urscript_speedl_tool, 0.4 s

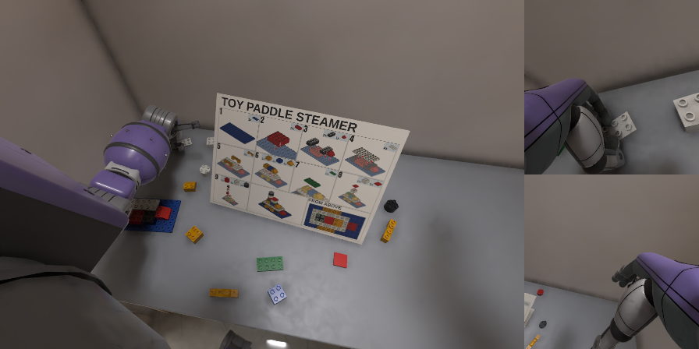R 381 15 204, 0 100 0, 50 0 87, 96, tips 15 -12 123, 21 106 124, 4 106 125, -13 107 122. L -274 612 555, 0 100 0, 33 1 -94, 8, tips 17 -29 106, 18 -61 108, 7 -44 71, -10 -40 62. Base. Head 30 55. Camera 614, 0 82 57, 100 0 0

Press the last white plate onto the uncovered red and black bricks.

speedl(in_tool([0.000, 0.000, 0.000, 0.00, 0.00, 0.00]), a=5) # right
rq_move(0) # right
set_thumb([0.000, 0.000, 0.000]) # right
set_index([0.000, 0.000, 0.000]) # right
set_middle([0.000, 0.000, 0.000]) # right
set_ring([0.000, 0.000, 0.000]) # right
speedl(in_tool([-0.001, 0.002, -0.024, 0.00, 0.00, 0.00]), a=5) # left
rq_move(239) # left
set_thumb([0.000, 0.000, 0.000]) # left
set_index([0.000, 0.000, 0.000]) # left
set_middle([0.000, 0.000, 0.000]) # left
set_ring([0.000, -0.002, -0.001]) # left
set_base([0.000, 0.000, 0.000])
set_head([0.00, 0.00])
